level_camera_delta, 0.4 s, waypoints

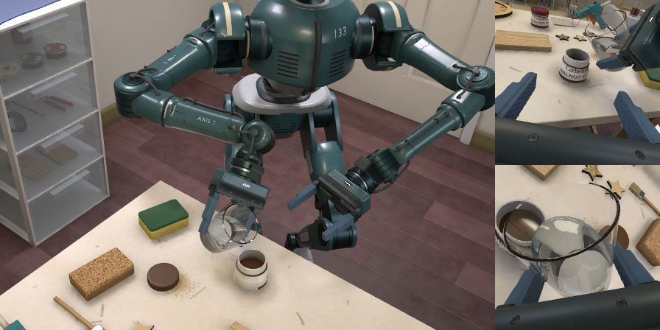R 0 816 827, -31 70 -65, -86 -50 -13, 74. L 178 804 871, -77 25 -59, -60 1 80, 97. Camera 893, 4 61 79, 100 -6 0

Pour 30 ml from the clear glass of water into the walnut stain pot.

R503495499513500515490 L500500500
